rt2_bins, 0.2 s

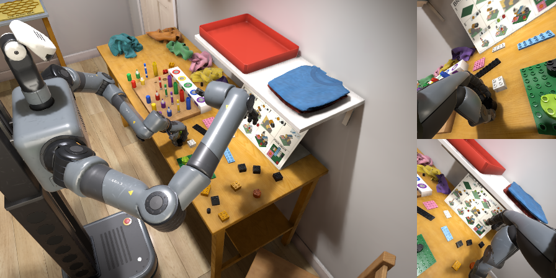R 603 -196 338, -1 1 -100, 95 30 0, 96, tips 17 -13 122, 29 106 123, 6 107 125, -18 107 121. L 493 102 24, 1 0 -100, -91 -41 -1, 27, tips 17 -24 124, 25 -68 125, 6 -68 125, -13 -40 66. Base. Camera 194 -824 1045, 30 62 -72, 90 -43 1

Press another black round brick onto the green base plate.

0 128 128 128 128 128 128 0 128 128 128 128 128 128 128 128 128 128 128 128 128 128 128 128 128 128 230 130 110 123 127 138 126 128 138 124 128 128 126 128 128 128
